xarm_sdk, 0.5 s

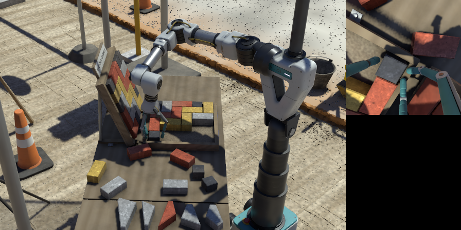R 419 -432 900, 7 -6 -100, 73 -67 9, 51, tips 0 -65 199, 12 8 200, -14 8 199. Base. Camera 1497 1019 2288, -53 -62 -58, -76 65 0
arm.set_servo_cartesian([419.5, -432.3, 900.1, 174.8, 0.1, 47.5])
arm.set_gripper_position(248)
arm.move_thumb(0.0, -65.4, 199.5)
arm.move_index(12.5, 7.7, 200.2)
arm.move_middle(-13.7, 7.6, 199.3)
base.move(0.0, 0.0, 0.0)

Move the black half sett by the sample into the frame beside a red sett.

arm.set_servo_cartesian([430.1, -439.0, 929.2, 175.0, 0.3, 44.9])
arm.set_gripper_position(243)
arm.move_thumb(0.0, -62.5, 199.4)
arm.move_index(13.4, 8.2, 199.5)
arm.move_middle(-13.6, 7.5, 199.4)
base.move(0.0, 0.1, 0.0)
